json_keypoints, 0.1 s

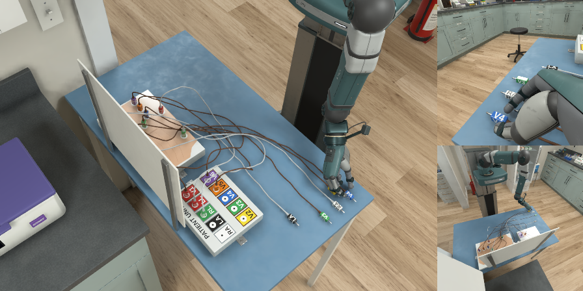R 419 373 22, -3 68 -74, 100 -3 -6, 9, tips 15 29 124, 15 64 126, 7 43 74. Base. Camera 1148 493 1199, -42 -36 -83, -65 76 1
{"arm": {"points": [421.9, 291.7, 110.9, 404.0, 373.3, 23.4, 433.4, 372.4, 21.5], "thumb": [15.4, 29.4, 124.4], "index": [15.4, 64.2, 125.7], "middle": [6.6, 43.4, 73.8]}, "base": [0.0, 0.0, 0.000]}

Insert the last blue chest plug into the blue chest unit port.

{"arm": {"points": [424.9, 299.3, 103.3, 408.4, 379.8, 15.0, 433.3, 379.4, 13.5], "thumb": [15.4, 34.4, 124.4], "index": [15.4, 59.2, 125.7], "middle": [6.6, 43.5, 74.0]}}
